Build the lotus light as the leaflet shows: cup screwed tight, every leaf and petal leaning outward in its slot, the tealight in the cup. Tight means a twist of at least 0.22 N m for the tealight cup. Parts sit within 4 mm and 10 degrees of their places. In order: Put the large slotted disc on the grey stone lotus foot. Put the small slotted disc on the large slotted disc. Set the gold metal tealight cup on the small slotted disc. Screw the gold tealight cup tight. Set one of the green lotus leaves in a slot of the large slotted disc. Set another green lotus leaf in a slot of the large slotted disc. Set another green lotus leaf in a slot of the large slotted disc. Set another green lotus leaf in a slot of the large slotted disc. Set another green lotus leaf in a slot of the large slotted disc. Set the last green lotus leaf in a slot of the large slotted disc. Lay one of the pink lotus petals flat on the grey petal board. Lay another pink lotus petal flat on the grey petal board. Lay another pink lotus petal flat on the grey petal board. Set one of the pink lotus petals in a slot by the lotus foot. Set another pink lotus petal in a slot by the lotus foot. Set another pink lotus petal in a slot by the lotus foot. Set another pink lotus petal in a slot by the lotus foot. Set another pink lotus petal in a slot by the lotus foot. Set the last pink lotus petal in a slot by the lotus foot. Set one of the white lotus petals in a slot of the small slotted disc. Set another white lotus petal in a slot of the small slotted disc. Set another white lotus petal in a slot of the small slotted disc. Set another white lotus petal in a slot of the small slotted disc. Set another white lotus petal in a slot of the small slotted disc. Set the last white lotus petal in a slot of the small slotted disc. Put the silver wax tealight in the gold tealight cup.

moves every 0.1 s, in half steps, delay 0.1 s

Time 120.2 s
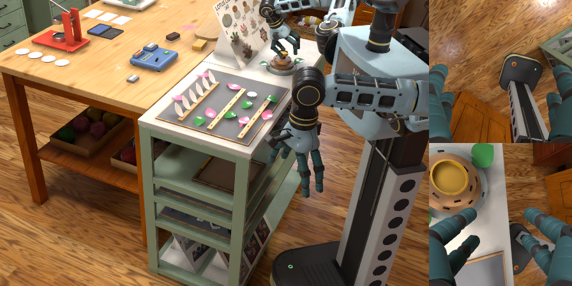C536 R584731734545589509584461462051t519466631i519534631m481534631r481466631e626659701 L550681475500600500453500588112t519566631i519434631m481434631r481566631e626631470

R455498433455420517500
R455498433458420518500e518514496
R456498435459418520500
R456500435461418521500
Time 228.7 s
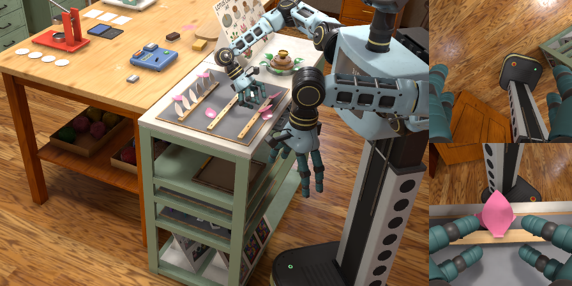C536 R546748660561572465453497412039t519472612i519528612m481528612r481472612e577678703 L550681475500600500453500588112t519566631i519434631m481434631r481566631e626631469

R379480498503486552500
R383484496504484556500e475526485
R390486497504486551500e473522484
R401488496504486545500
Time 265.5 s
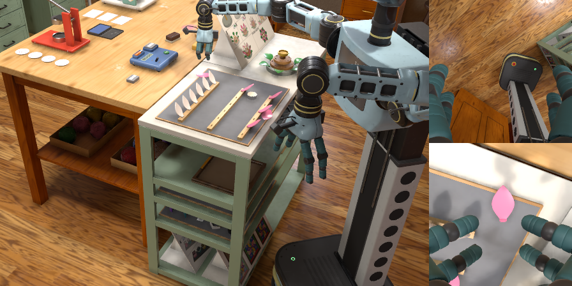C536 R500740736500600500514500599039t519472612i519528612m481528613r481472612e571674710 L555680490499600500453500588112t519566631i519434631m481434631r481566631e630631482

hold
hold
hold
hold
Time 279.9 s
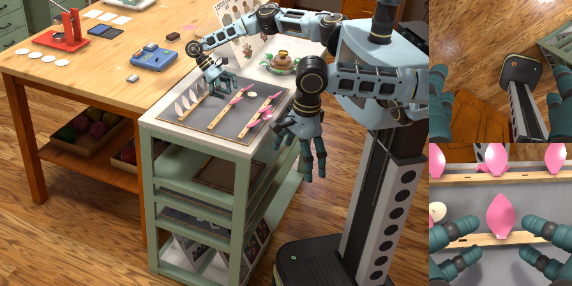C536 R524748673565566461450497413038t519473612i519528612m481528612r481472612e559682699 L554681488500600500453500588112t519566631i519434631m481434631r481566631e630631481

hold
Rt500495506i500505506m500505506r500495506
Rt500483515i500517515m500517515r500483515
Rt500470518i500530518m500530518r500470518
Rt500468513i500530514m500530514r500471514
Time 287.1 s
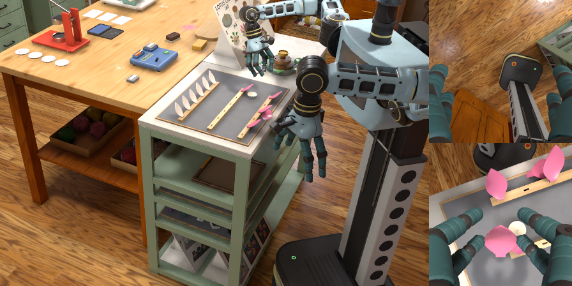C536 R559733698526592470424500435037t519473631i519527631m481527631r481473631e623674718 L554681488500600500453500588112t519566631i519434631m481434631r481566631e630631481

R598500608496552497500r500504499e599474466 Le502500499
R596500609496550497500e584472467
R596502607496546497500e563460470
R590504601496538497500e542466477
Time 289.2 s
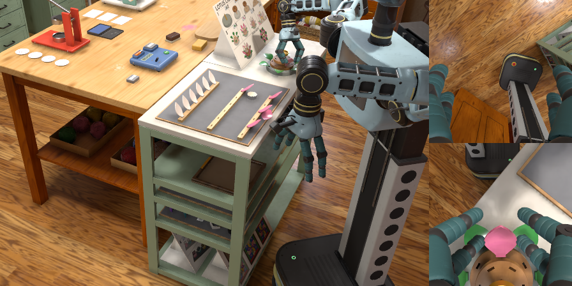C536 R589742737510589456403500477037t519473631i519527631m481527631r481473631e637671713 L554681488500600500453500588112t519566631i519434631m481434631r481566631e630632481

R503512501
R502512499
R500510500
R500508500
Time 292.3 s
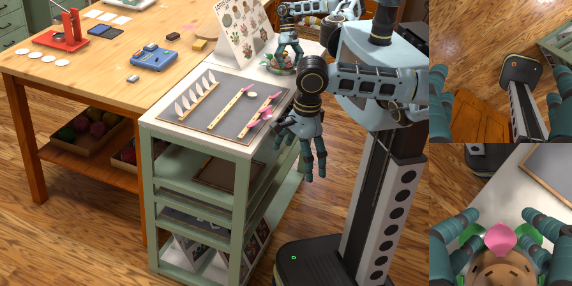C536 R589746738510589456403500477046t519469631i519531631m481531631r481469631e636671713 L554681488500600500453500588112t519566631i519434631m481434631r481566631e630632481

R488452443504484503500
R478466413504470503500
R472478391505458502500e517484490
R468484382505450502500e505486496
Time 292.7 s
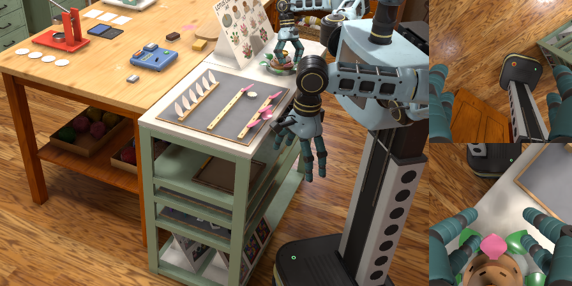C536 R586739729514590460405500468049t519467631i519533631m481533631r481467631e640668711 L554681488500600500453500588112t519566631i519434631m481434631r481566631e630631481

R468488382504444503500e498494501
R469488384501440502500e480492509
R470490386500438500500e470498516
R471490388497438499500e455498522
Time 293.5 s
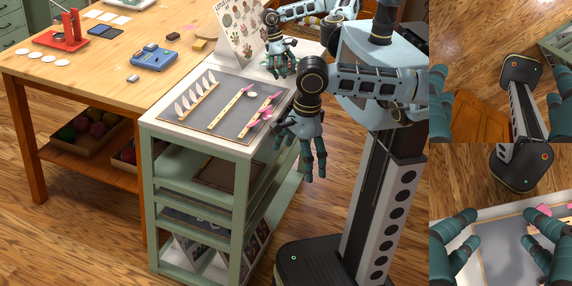C536 R576736693534591477443501418049t519467631i519533631m481533631r481467631e629667716 L554681488500600500453500588112t519566631i519434631m481434631r481566631e630631481

R481502423496474497500
R487512440497484499500
R492524464497492499500
R498528481
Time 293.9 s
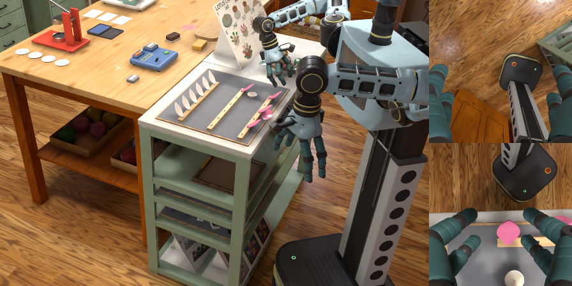C536 R572736682539590482455501411049t519467631i519533631m481533631r481467631e619668719 L553681488500600500453500588112t519566631i519434631m481434631r481566631e630631481

hold
hold
hold
hold
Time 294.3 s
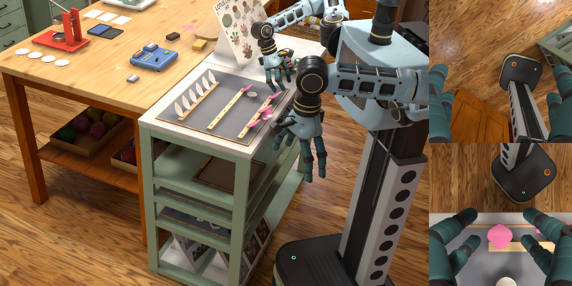C536 R572740680539590481456501410049t519467631i519533631m481533631r481467631e618668719 L554681488500600500453500588112t519566631i519434631m481434631r481566631e630631481

R501516502497500499500
R500534504496500500500
R500544504e486506502
R499544503e486510502
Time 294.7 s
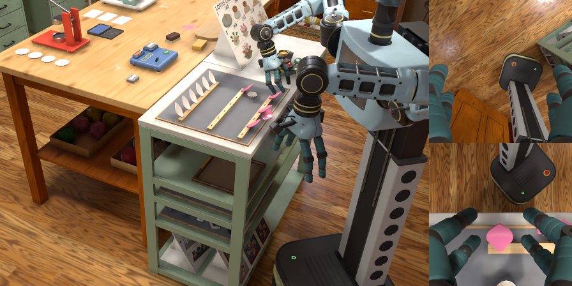C536 R572744680540589480456499410049t519467631i519533631m481533631r481467631e616668719 L554681488500600500453500588112t519566631i519434631m481434631r481566631e630631481

R501538502
R503530501500500500500
R503520501
hold
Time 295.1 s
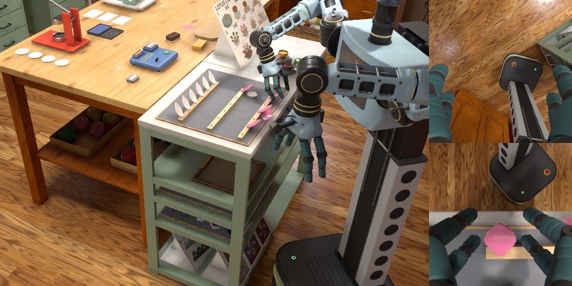C536 R572749681540589479456499410049t519467631i519533631m481533631r481467631e614669719 L554681488500600500453500588112t519566631i519434631m481434631r481566631e630631481

hold
R502500499t500505500i500495500m500495500r500505500
hold
Rt500505500i500495500m500495500r500505500
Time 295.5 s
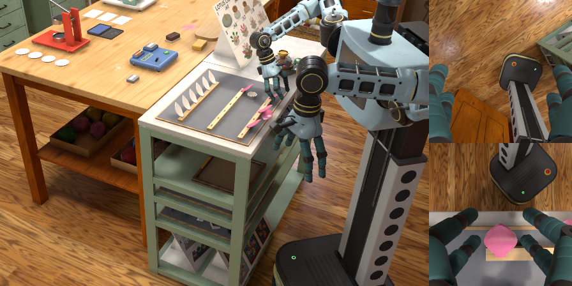C536 R572750681540589479456499410044t519470631i519530631m481530631r481470631e614669719 L554681488500600500453500588112t519566631i519434631m481434631r481566631e630631481

Rm500496499r500504499
Rt500506498i500491498m500491498r500509498
Rt500502499i500497499m500496499r500504499
Rt500500501i500500501m500499500r500501500
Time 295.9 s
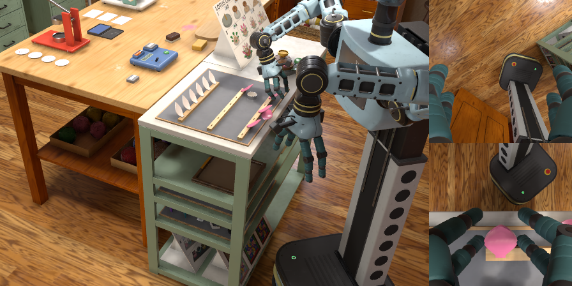C536 R572750681540589479456499410032t519475630i519524630m481527631r481473631e614669719 L554681488500600500453500588112t519566631i519434631m481434631r481566631e630631481

Rt500498501i500503501
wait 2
R502494499m500498500
R500488500
R501482502r500502500
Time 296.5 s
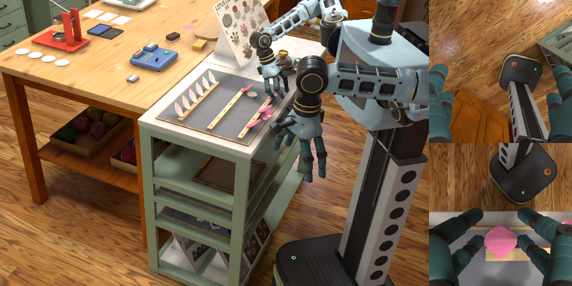C536 R572749681540589479456499410037t519473631i519527631m481528631r481472631e614669719 L554681488500600500453500588112t519566631i519434631m481434631r481566631e630631481

R503476501
R503470501
R502464499m500497500
R502466499r500503500
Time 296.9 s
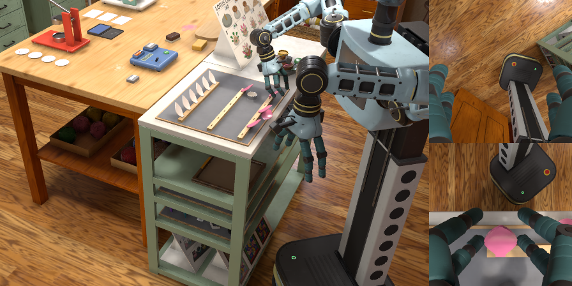C536 R572745681540589479456499410037t519473631i519527631m481528631r481472631e616669719 L554681488500600500453500588112t519566631i519434631m481434631r481566631e630631481

R502470499
hold
R503490501
Rm500497499
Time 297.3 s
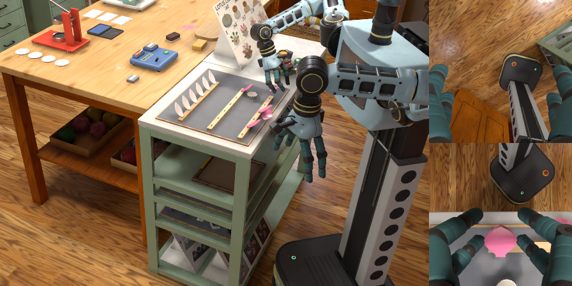C536 R572741681540589479456499410037t519473631i519527631m481527632r481472632e617668719 L554681488500600500453500588112t519566631i519434631m481434631r481566631e630631481

hold
Rr500503499
Rm500497499r500504499
hold
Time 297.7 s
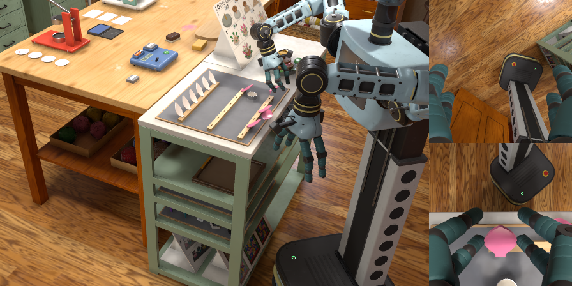C536 R572741681540589479456499410037t519473631i519527631m481527631r481473631e618668719 L554681488500600500453500588112t519566631i519434631m481434631r481566631e630631481

R504486505
R509462514m500496499
R519440535e548496490
R536430565500498500500
R552438595500494500500e583472474
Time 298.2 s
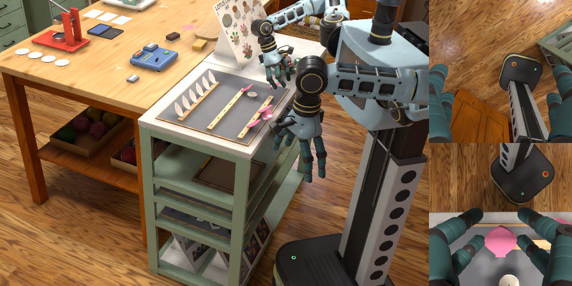C536 R573735684539590479456499410037t519473631i519527631m481527631r481473631e624667717 L553681488500600500453500588112t519566631i519434631m481434631r481566631e630631481

R567456621500492500500r500504499e578442465
R575474637501488497500
R577488647501488497500
R579494651504486498500m500496500e538446468
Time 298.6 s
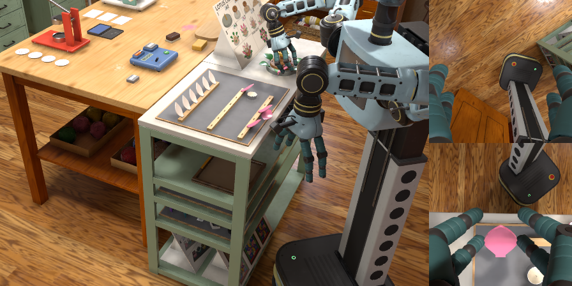C536 R583728703540589480460498409037t519473631i519527631m481527631r481473631e636659712 L554681488500600500453500588112t519566631i519434631m481434631r481566631e630631481

R581498652504486498500
R581498650504486498500
R579502646504486498500r500504499
R575510637504488498500
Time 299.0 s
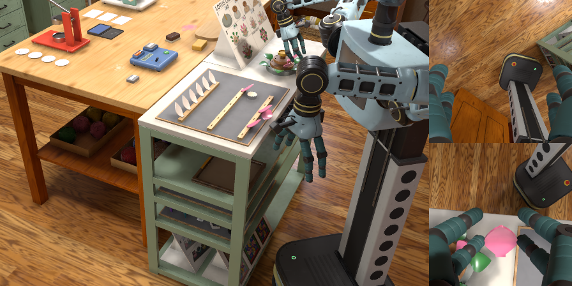C536 R596728726542589483466498406037t519473631i519527631m481527631r481473631e640654709 L554681488500600500453500588112t519566631i519434631m481434631r481566631e630631481

R566522624504490498500m500495499e495512507
R555538600504492498500
R543552577
R529560551
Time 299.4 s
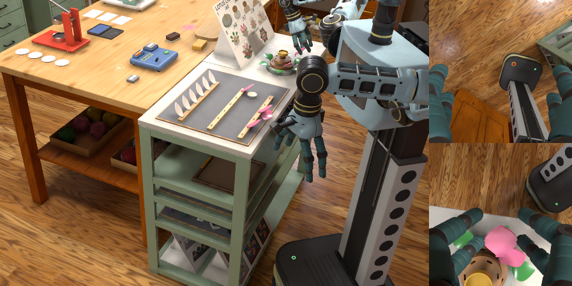C536 R606732745543589485470498404037t519473631i519527631m481527631r481473631e638656710 L554681488500600500453500588112t519566631i519434631m481434631r481566631e630631481

R517558527
R508544512503498501500
R504526505
hold
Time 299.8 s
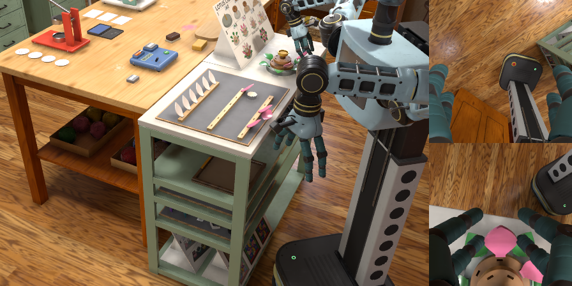C536 R608741750543589486471499404037t519473631i519527631m481527631r481473631e636659712 L554681488500600500453500588112t519566631i519434631m481434631r481566631e630631481

Rr500505499
hold
Rm500495498
R500500500
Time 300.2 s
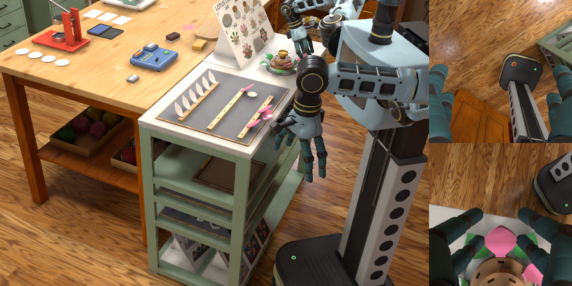C536 R609742750543589487472500404037t519473631i519527631m481527631r481473631e636659712 L554681488500600500453500588112t519566631i519434631m481434631r481566631e630631481

R492500502
R482502504498500501500m500495499
R474504506
R474504506
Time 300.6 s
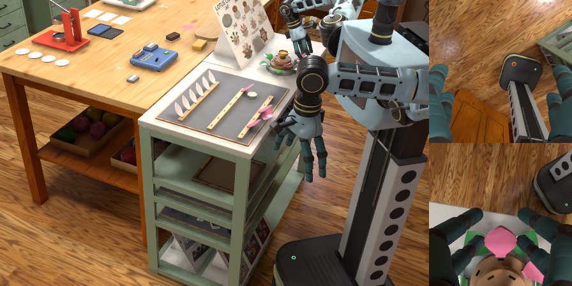C536 R606742751543589486472499404037t519473631i519527631m481527631r481473631e634660713 L554681488500600500453500588112t519566631i519434631m481434631r481566631e630631481

R482508504
R490510503e492514506
R498512501
R500512500
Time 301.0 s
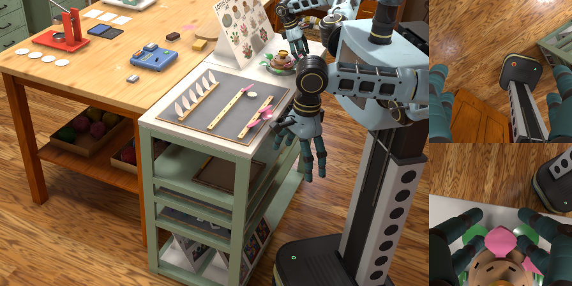C536 R604743752543589486472499404037t519473631i519527631m481527631r481473631e632661714 L554681488500600500453500588112t519566631i519434631m481434631r481566631e630631481

R502510499
R500510500m500494500
hold
R502504499r500505500
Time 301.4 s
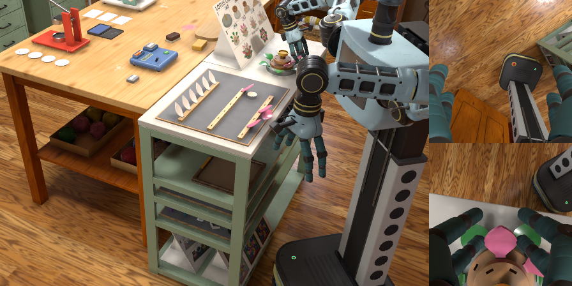C536 R604745752543589486472499404037t519473631i519527631m481527631r481473631e632662714 L554681488500600500453500588112t519566631i519434631m481434631r481566631e630631481

hold
hold
Rr500506499
Rm500495499
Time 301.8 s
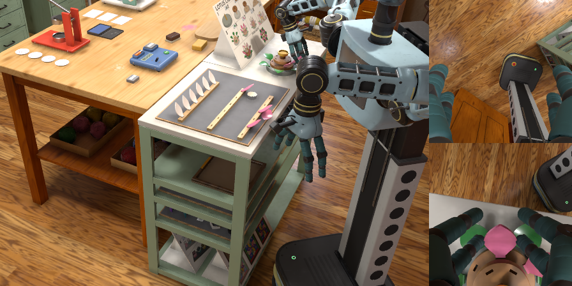C536 R604746752543589486472499404037t519473631i519527631m481527632r481473632e632662714 L554681488500600500453500588112t519566631i519434631m481434631r481566631e630631481

R500502500
R502504499
R502508499
R502510499
Rr500506498
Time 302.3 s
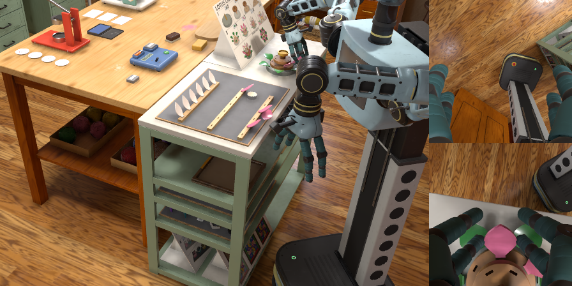C536 R604746752543589486472499404037t519473631i519527631m481527632r481473632e631663715 L554681488500600500453500588112t519566631i519434631m481434631r481566631e630631481

hold
Rt500495500i500504500m500500499r500501499
Rm500501499r500500499
Rt500496500i500504500m500501499r500499499
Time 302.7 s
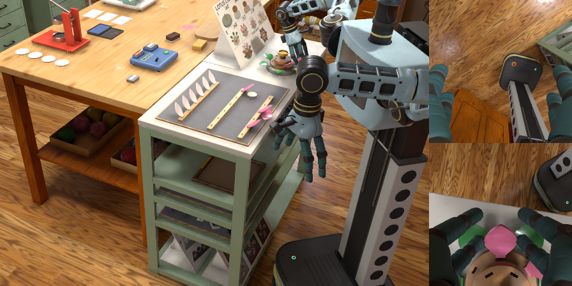C536 R604747752543589486472499404040t519471631i519528631m481528631r481473631e631663715 L554681488500600500453500588112t519566631i519434631m481434631r481566631e630631481

R502500499m500501499r500499499
Rm500501499r500499499
Rm500502500r500498500
Rr500497501
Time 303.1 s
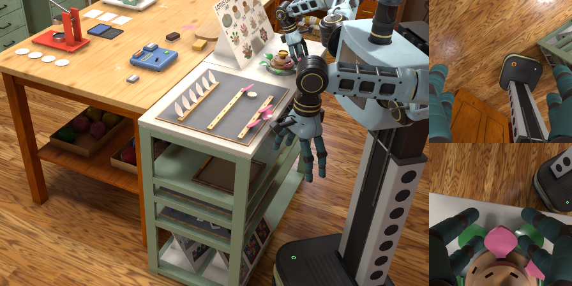C536 R604747752543589486472499404045t519469631i519531631m481529630r481471630e631663715 L554681488500600500453500588112t519566631i519434631m481434631r481566631e630631481

Rm500502501
hold
hold
R499474498
R497448495t500498500i500502500m500502500r500498500
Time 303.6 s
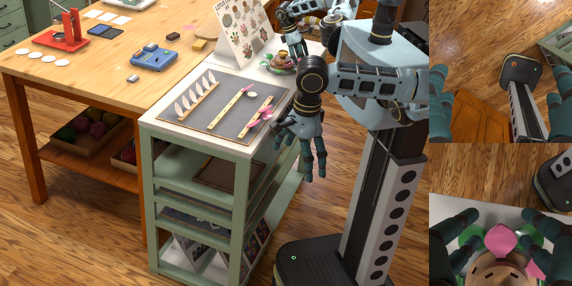C536 R604747752543589486472499404046t519469631i519531631m481531631r481469631e631663715 L554681488500600500453500588112t519566631i519434631m481434631r481566631e630631481

R481422478
R461414456500502500500i500502500e515474489
R435426429500506500500e502482495
R414448408500508500500e488494503
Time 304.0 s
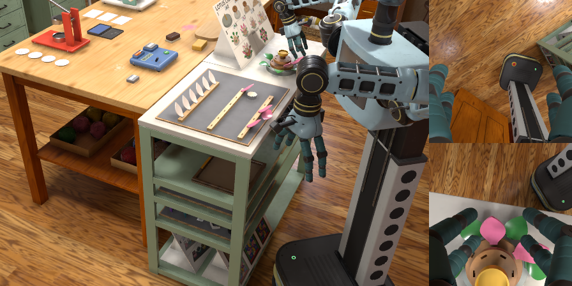C536 R598734747542590487471500404049t519467631i519533631m481533631r481467631e633658713 L554681488500600500453500588112t519566631i519434631m481434631r481566631e630631481

R399470395498510501500e470502512
R392486390498510501500e458510518
R391494388498512501500e446516521
R392498385498512501500e433522523
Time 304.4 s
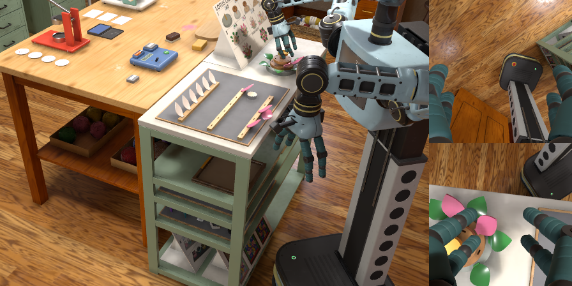C536 R581731730541590485466500406049t519467631i519533631m481533631r481467631e628659715 L554681488500600500453500588112t519566631i519434631m481434631r481566631e630631481

R392498385498512501500e426524522
R392498385498512501500e416526520
R394500389498512501500e410526516
R400502393500510500500e406530512
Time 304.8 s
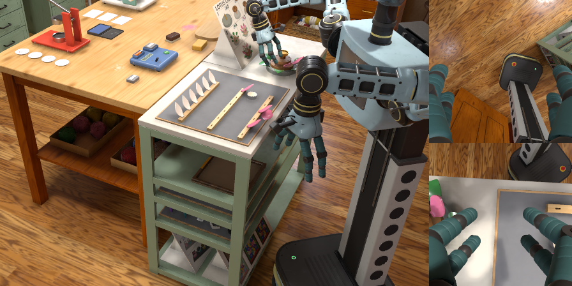C536 R563731712540590483460500408049t519467631i519533631m481533631r481467631e615663719 L554681488500600500453500588112t519566631i519434631m481434631r481566631e630631481

R409506402498508501500e412530507
R418510413499506503500
R435522429499506503500
R451532444
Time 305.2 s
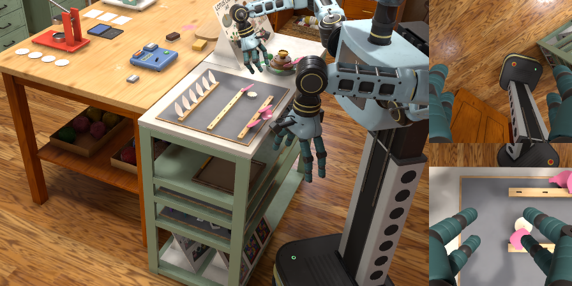C536 R549732698540590481457500410049t519467631i519533631m481533631r481467631e602667719 L553681488500600500453500588112t519566631i519434631m481434631r481566631e630631481

R469540464
R484540481
R494530492
R501516497
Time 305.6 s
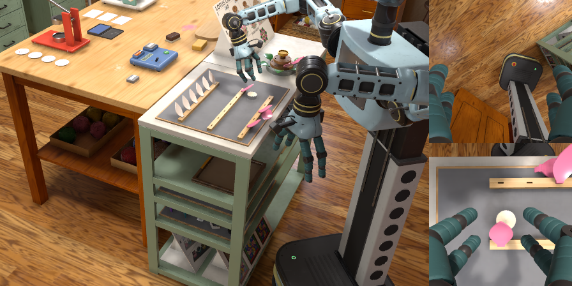C536 R545739694539590481456500410049t519467631i519533631m481533631r481467631e596669719 L554681488500600500453500588112t519566631i519434631m481434631r481566631e630631481

hold
hold
hold
R503516501
R503534501497500499500
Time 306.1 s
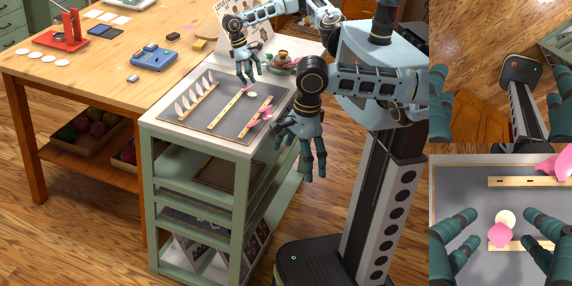C536 R545739694539590480456500410049t519467631i519533631m481533631r481467631e596669719 L554681488500600500453500588112t519566631i519434631m481434631r481566631e630631481

R503546501
R502546499
R503540501
R502530499
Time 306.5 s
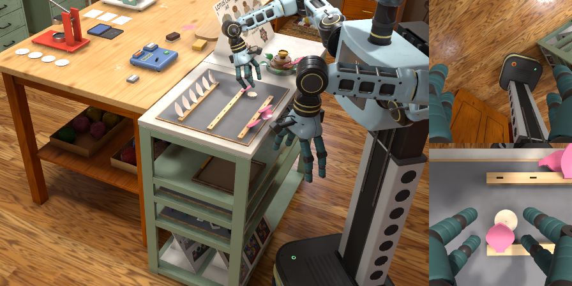C536 R545746694540589479456499410049t519467631i519533631m481533631r481467631e593670719 L554681488500600500453500588112t519566631i519434631m481434631r481566631e630631481

R502520499
hold
hold
Rt500505500i500495500m500495500r500505500
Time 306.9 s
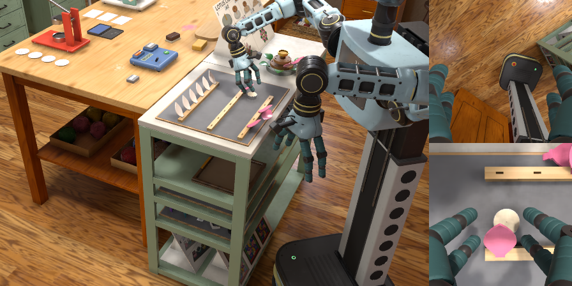C536 R545750694540589479456499410049t519467631i519533631m481533631r481467631e592671718 L554681488500600500453500588112t519566631i519434631m481434631r481566631e630631481

hold
Rt500505500i500495500m500495500r500505500
hold
Rt500505499i500492499m500492499r500508499
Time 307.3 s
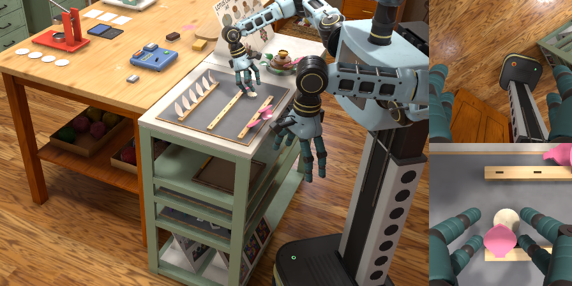C536 R545750694539590479456499410040t519472631i519529631m481529631r481471631e593671718 L554681488500600500453500588112t519566631i519434631m481434631r481566631e630631481

Rt500502500i500497500m500497500r500503500
Rt500501500i500499500m500499500r500501500
Rt500499500i500502500
Rt500499500r500501500
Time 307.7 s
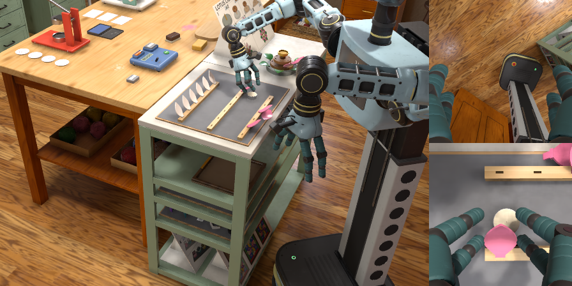C536 R545750694539590479456499410036t519474631i519526631m481528631r481472631e593671718 L554681488500600500453500588112t519566631i519434631m481434631r481566631e630631481

Rr500502500
hold
Rm500498500
hold
R503496501
R503492501r500503499
R503484501m500498499
R502478499
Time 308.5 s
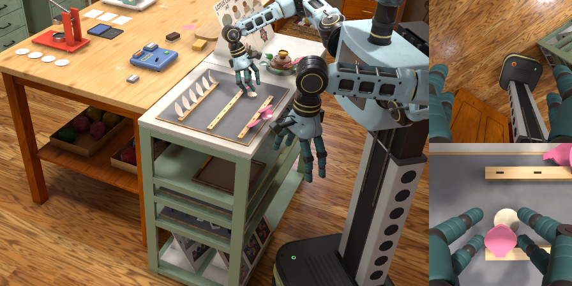C536 R545749694539590479456499410036t519473631i519526631m481528631r481473631e593671718 L554681488500600500453500588112t519566631i519434631m481434631r481566631e630631481

R502472499m500497499
R502466499r500503500
R502464499
R502468499
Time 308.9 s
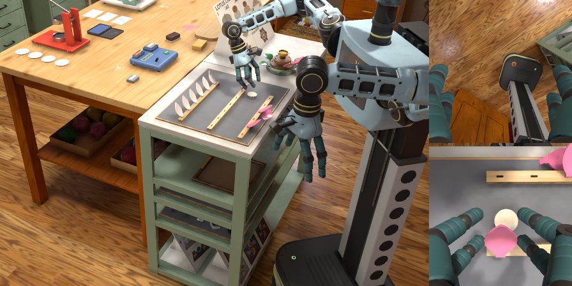C536 R545744694539590479456499410036t519473631i519526631m481528631r481473631e594670719 L554681488500600500453500588112t519566631i519434631m481434631r481566631e630631481

R502476499
Rm500496499
R502492499
hold
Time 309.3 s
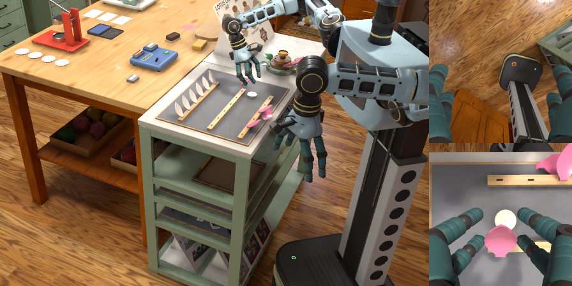C536 R545741694539590479456499410036t519473631i519526631m481527631r481473631e595669719 L554681488500600500453500588112t519566631i519434631m481434631r481566631e630631481

Rm500496500
Rr500504499
R503496501
R507474505
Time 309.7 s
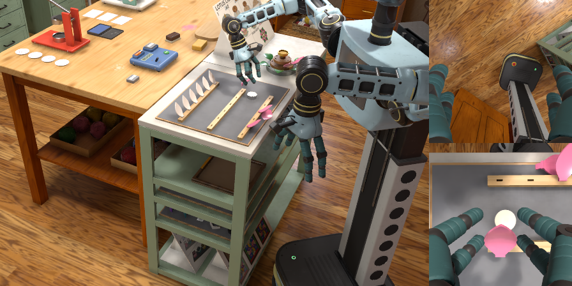C536 R545741694539590479456499410036t519473631i519526631m481527631r481473631e595669719 L554681488500600500453500588112t519566631i519434631m481434631r481566631e630631481

R511448513
R522420527501494502500
R534406544501488502500e549488505
R550412567502476504500m500495499
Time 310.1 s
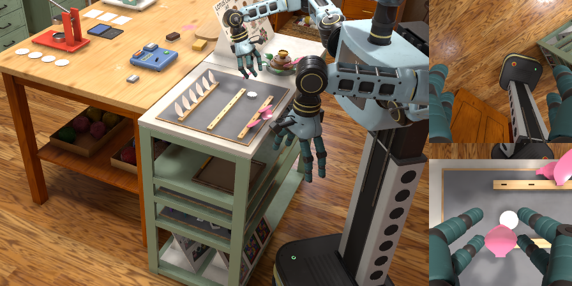C536 R547731697539590481458499409036t519473631i519526631m481527631r481473631e600667719 L553681488500600500453500588112t519566631i519434631m481434631r481566631e630631481

R564432587501466506500
R575458602501458506500r500504499e577456494
R580478606503452505500e576444488
R580488608504448505500
